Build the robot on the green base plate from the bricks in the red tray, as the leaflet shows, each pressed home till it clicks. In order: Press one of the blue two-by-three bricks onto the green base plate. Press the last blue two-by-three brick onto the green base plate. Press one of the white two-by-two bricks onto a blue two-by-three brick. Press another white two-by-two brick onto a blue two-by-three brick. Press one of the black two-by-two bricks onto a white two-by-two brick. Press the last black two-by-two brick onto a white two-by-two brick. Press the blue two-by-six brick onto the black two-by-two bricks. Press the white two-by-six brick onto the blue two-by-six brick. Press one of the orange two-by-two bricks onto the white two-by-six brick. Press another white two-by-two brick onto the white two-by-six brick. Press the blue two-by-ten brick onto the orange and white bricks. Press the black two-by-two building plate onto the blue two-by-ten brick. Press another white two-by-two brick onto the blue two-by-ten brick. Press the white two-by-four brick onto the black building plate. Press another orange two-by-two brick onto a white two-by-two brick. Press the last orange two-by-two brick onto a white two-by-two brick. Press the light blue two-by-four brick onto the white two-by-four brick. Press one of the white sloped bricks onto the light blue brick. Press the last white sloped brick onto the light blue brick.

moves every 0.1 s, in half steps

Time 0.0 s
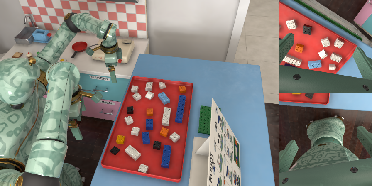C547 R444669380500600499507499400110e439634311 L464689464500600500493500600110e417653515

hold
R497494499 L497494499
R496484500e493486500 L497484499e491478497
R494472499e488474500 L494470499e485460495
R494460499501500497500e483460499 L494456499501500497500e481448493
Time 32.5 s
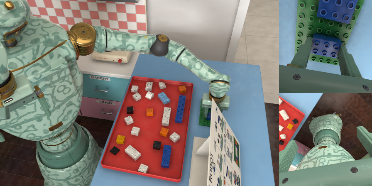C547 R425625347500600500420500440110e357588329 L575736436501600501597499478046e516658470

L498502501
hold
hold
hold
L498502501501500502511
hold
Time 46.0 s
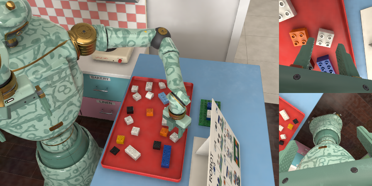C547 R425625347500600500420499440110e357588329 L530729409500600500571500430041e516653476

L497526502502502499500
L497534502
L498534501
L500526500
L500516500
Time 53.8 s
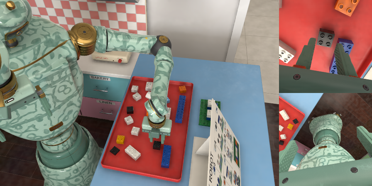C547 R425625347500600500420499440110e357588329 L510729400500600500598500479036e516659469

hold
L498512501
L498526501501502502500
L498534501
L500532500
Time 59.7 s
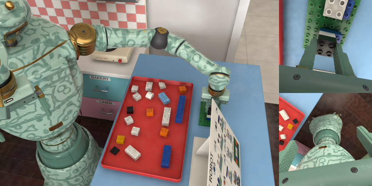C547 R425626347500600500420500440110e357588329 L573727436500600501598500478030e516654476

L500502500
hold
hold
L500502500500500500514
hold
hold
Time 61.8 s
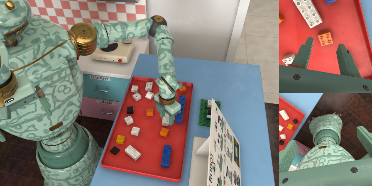C547 R425625347500600500420499440110e357588329 L518719419501600500559500419044e513647489

L393506467499540503500
L395506466500538500500
L393508467500538500500
L393508467499538503500e513524439
L394506469499538503500
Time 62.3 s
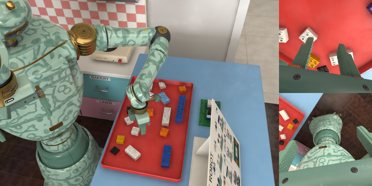C547 R425625347500600500420499440110e357588329 L494721411500600500531500405044e516653477

L396504467500540500500
L398508468500538500500
L404516469498534501500
L425524477499528503500
L452530485501518502500
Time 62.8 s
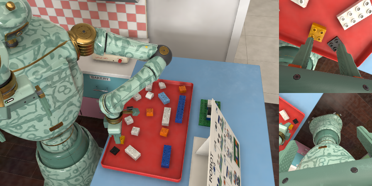C547 R425625347500600500420499440110e357588329 L469725403500600500499500400044e516661457

L477526494500510500500
L490514499
hold
hold
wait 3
L501500502
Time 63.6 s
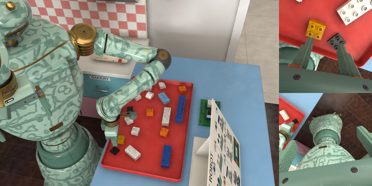C547 R425625347500600500420499440110e357588329 L466728402500600500495500400044e515664454

hold
hold
hold
B499502500
B494507503
B488515506
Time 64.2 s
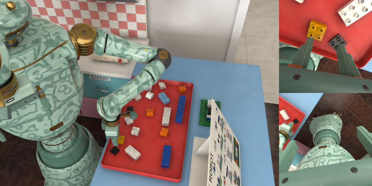C547 R425626347500600500420500440110e358588331 L467729403500600500495500400044e515664456

B482523509
B477529512
B474533515
B472536516
B471536515
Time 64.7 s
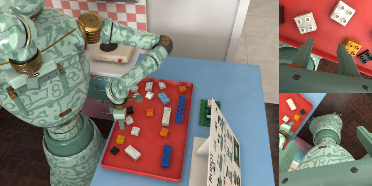C547 R435625369500600500423500436110e368588348 L473729426500600500500500400044e519664480

B472535514
L498498501 B475531513
B479526511
B484520509
B491512505
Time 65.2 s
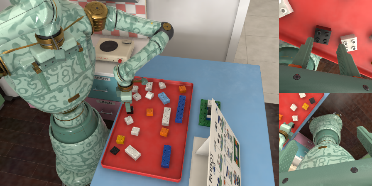C547 R443625390500600499426499433110e376588366 L478728449500600500504500400044e522664505

hold
hold
hold
hold
hold
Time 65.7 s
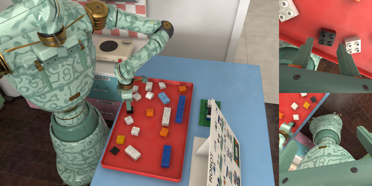C547 R443625392500600500426499433110e377588368 L479728450500600500504500400044e522664506

hold
hold
L501516497
L502532496502502499500
L501538497
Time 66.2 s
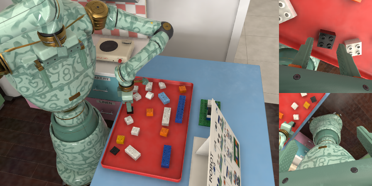C547 R443625392500600500426499433110e377588368 L479732450500600501504501400044e522666506

L499532498
L498526501
L500516500
L500508500
hold
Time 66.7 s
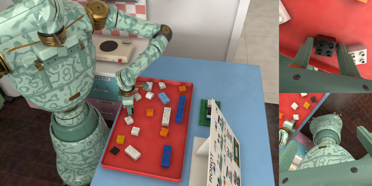C547 R443625391500600500426499433110e377588368 L479738450501600501503501400044e521669505

hold
L500498500500500500460
L500498500500500500460
L500498500500500500469
hold
L498496501
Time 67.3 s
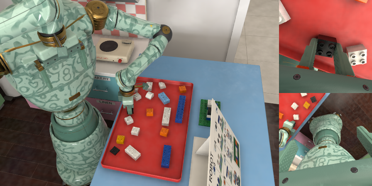C547 R443625391500600500426499433110e377588368 L479738450500600501503501400030e521669505

L498478501
L503456501
L517434501500502500500
L537426502500506500500
L568440502500508500500
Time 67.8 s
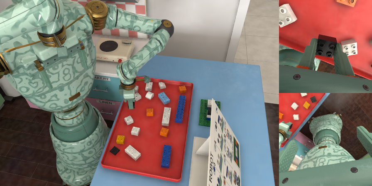C547 R443625391500600500426499433110e377588368 L483726450501600500501500400030e523662508

L592464502502508499500
L608480502502508499500
L611488502500508500500
L614492503500508500500
L612492504499508498500
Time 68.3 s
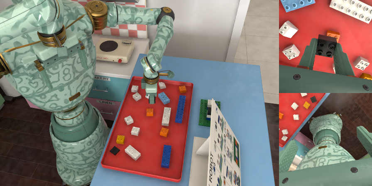C547 R443625391500600500426499433110e377588368 L509720450500600501494501400030e524653519

L613492501499508498500
L613492501499508498500
L613492501501508497500
L611492502501508497500
L609492503501510497500
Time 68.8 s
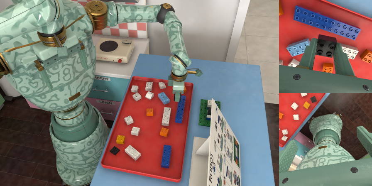C547 R443625391500600500426499433110e377588368 L536718451500600501487501401030e524650519

L611494502499510498500
L613496501499508498500
L610498500501508497500
L603504500501508497500
L588514500501506497500
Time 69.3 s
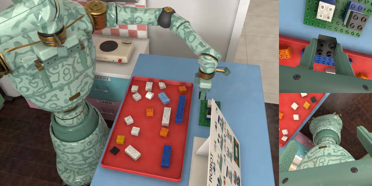C547 R443625391500600499426499433110e377588368 L567717451499600501479501402030e526650508

L562526500
L534532502
L513522501
hold
L499500498
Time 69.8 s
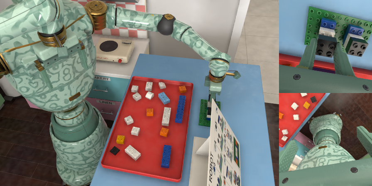C547 R443625391500600500426499433110e377588368 L576723452501600501478501403030e525652500

hold
hold
L500512500
L500522500
L501522502
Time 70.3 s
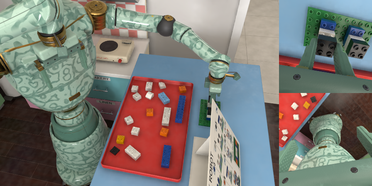C547 R443625391500600500426499433110e377588368 L576725451501600501478501403030e525654499

L500512504
L500504500
L500502496
L501502497
L502502503
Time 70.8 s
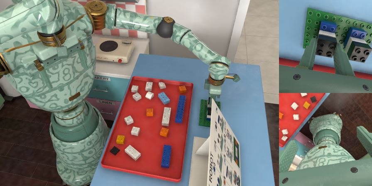C547 R443625392500600500426499433110e377588368 L576727451501600501478501402030e524655498

L499502503
L498504501
L497514499
L497524499
L497524499
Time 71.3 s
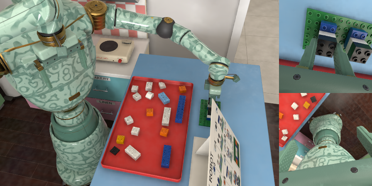C547 R443625392500600500426500433110e377588368 L577727452501600501478501402030e524655498

hold
L498512501
L498504501
hold
hold
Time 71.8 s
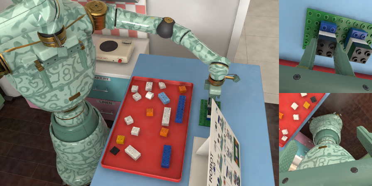C547 R443626391500600500426499433110e377589367 L577727452501600501478501402030e524655498

hold
L497502499
hold
hold
L498502501500500500514
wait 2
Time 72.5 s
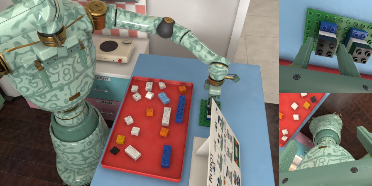C547 R443625391500600500426499433110e377588368 L576728452501600501478501402044e524655498

hold
L497496499
L496478498
L492458495500498500500
L477446486500484500500
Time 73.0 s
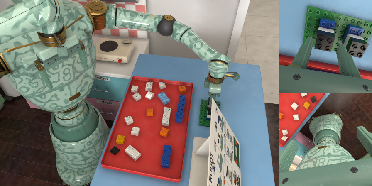C547 R443625391500600500426499433110e377588368 L575722451501600501479501402044e525653500

L459450474500470500500
L446466464501462502500
L440484458499460503500
L436496456499460503500
L434500457500460500500e500500493
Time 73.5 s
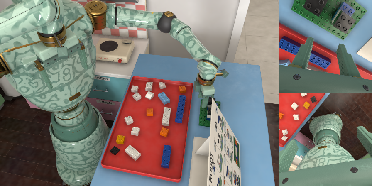C547 R443625391500600500426499433110e377588368 L561717441500600501513501401044e525651502

L434502457500462500500
L434502457499462503500
L436504453499460503500
L438508452500460500500
L442508447500460500500
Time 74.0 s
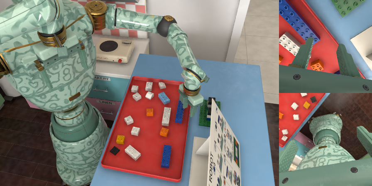C547 R443625391500600500426499433110e377588368 L546718430500600501544501410044e525653497

L447506444498462501500
L454506439499462503500
L457508437501462502500
L459506433500460500500
L459506433500460500500
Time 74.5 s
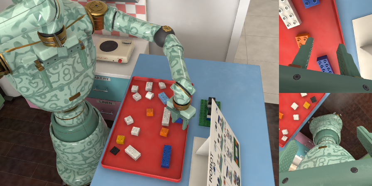C547 R443625391500600500426499433110e377588368 L533720412500600501575501434044e521657483

L462506434498460501500
L461508432498462501500
L462508434500462500500
L459508433500462500500
L460512435499462498500
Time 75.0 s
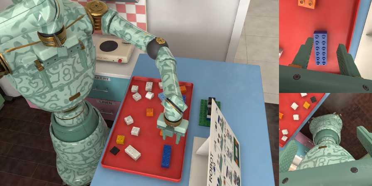C547 R443625391500600500426499433110e377588368 L525722396499600501592501460044e513660466

L463520438499462498500
L473528455499470498500
L484532472500482500500
L493522490500492500500
hold
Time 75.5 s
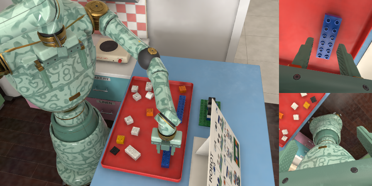C547 R443625391500600500426499433110e377588368 L519729386499600501598501481044e504663455

L500498500
L500498500
L500500500
L503512501
L504524500
L504532500
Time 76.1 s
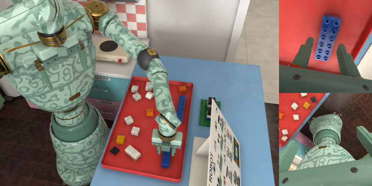C547 R443625391500600500426499433110e377588368 L519731386500600501598500481044e503664454

L502532499
L500526500
L498516501
hold
L499502503
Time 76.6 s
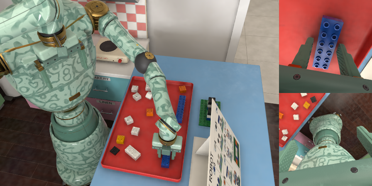C547 R443625391500600500426499433110e377588368 L520737386500600501598500481044e500666453

hold
L500500500499500498460
L500498500499500498460
L498498501500500500464
hold
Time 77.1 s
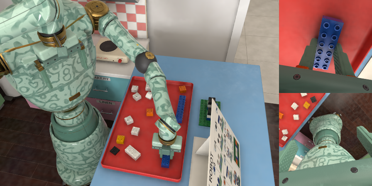C547 R443625391500600500426499433110e377588368 L520737386500600500598500481030e500667454

L500494500
L500476500
L500452504
L509430521
L520420542
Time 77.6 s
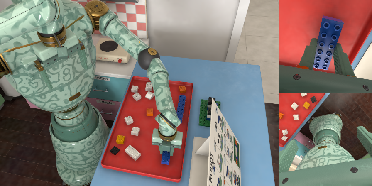C547 R443625391500600500426500433110e377588368 L520729387501600500598499481030e505663457

L534436571500502500500
L544458593
L548476607
L550480611503500501500
L549484609503502501500
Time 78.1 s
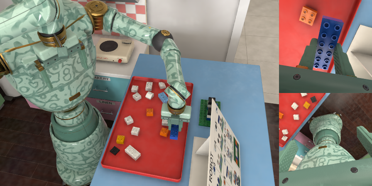C547 R443626391500600500426500433110e377589367 L529719407501600500598499480030e520658481

L552484607
L561484601
L571482592
L589484568502502499500
L603486545
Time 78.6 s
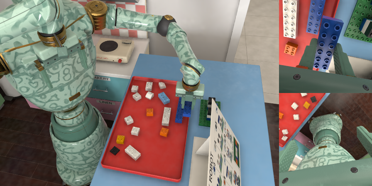C547 R443625392500600500426499433110e377588368 L548714434500600500598500479030e525654501

L613490532
L614494529
L609502525499502498500
L595512522
L569524515
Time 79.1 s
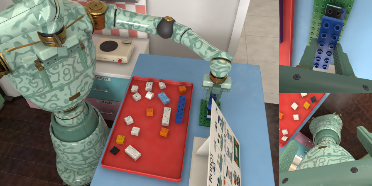C547 R443625392500600499426499433110e377588368 L576714441499600500598501478030e524651491

L539532508
L517524504
hold
hold
hold
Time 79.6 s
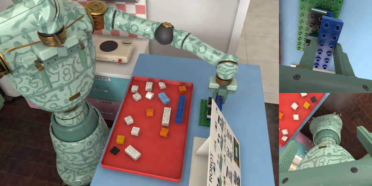C547 R443625391500600500426499433110e377588368 L581718442501600500598499478030e522653484

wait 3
L498498501
hold
hold
L480502506
L462506508
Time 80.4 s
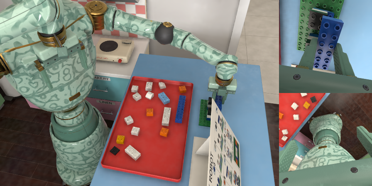C547 R443625391500600500426499433110e377588368 L581718442501600501598499478030e523653487

L465508508
L481510503
L492510498
L498510497
L499506503
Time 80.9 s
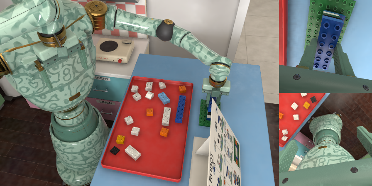C547 R443626391500600500426499433110e377588368 L575721443501600501598500478030e524655493

L499502506
L497500502
L496500498
L499500498
L501502502
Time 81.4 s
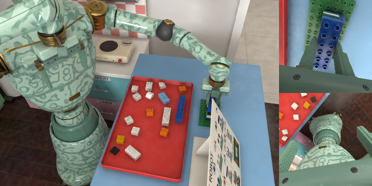C547 R443625391500600500426499433110e377588368 L574722443501600500598499478030e524655494

L501510502
L501518502
L501526502
L501534502
hold
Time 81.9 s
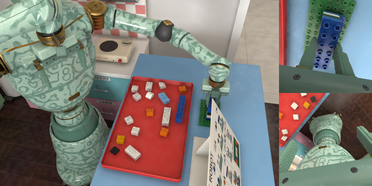C547 R442625392500600499426500433110e377588368 L575722443501600500598499478030e523656492

L501526502
L501516502
L501504502
L501502502
hold
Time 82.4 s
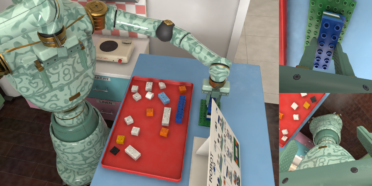C547 R443626391500600500426499433110e377589367 L575722443500600500598500478030e524656493

hold
hold
L498500501500498500514
hold
hold
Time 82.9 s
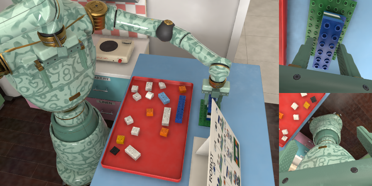C547 R443625391500600500426499433110e377588368 L575723444500600500598500479044e524656493

hold
L500496500
L498478501
L490458499
L466446498
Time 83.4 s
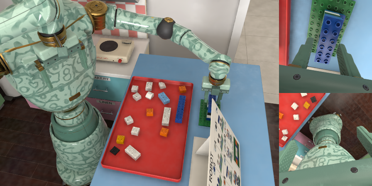C547 R443625391500600500426499433110e377588368 L573717443501600500598499479044e524654495

L437450495
L413472494
L397500492
L389520491499498503500
L388528489
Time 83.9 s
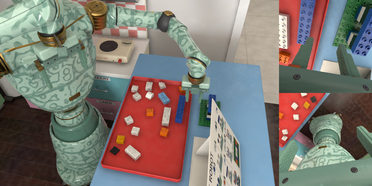C547 R443625391500600500426499433110e377588368 L552714441501600500598499479044e525653508

L389532491
L392534491501498502500
L402538492
L415544493499498503500
L442544495
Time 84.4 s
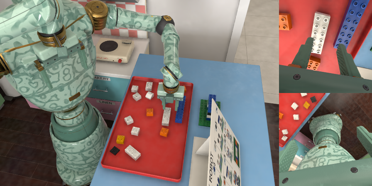C547 R443625391500600500426499433110e377588368 L525725439501600500598499481044e523660510

L467538497
L486524500
hold
hold
hold
hold
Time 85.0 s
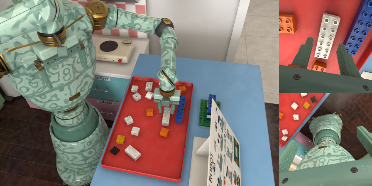C547 R443625391500600500426499433110e377588368 L523729439500600500598500481044e523663510

L500512500
L500526500503500501500
L497536499
L499534498
L498526501
